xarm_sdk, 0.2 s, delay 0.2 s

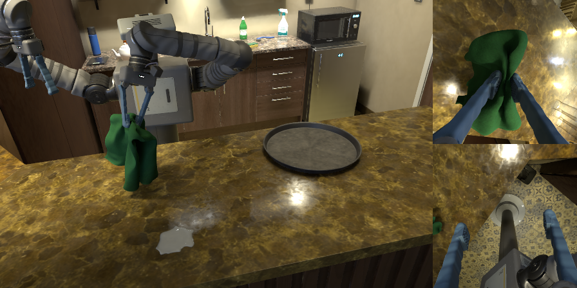R 326 -354 289, 0 0 -100, -66 -75 0, 124. L 558 -43 227, 41 -26 -87, 35 -84 42, 12. Camera 1439 109 645, -86 9 -51, 14 99 -5
right.set_servo_cartesian([326.4, -354.0, 289.4, -179.8, -0.1, -41.3])
right.set_gripper_position(850)
left.set_servo_cartesian([557.9, -43.5, 227.4, 154.6, -14.7, 29.4])
left.set_gripper_position(80)

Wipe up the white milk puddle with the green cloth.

right.set_servo_cartesian([326.6, -354.1, 289.4, -179.9, -0.1, -41.3])
left.set_servo_cartesian([660.4, -7.1, 225.1, 143.2, -15.4, 44.8])
left.set_gripper_position(46)
